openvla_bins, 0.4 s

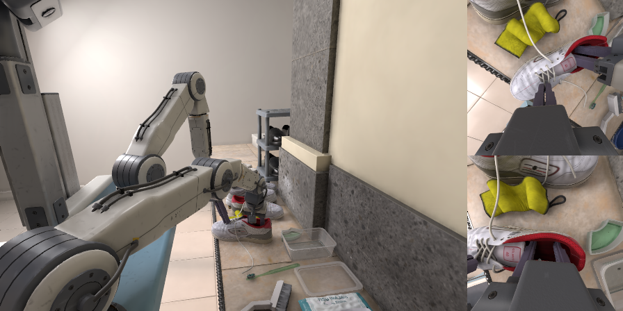R 93 299 937, 9 83 55, 96 8 -28, 35. L -29 261 928, 37 91 19, 74 -16 -65, 2. Camera 579, -3 -96 -27

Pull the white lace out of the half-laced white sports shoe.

128 128 128 128 128 128 132 128 128 127 128 128 128 10
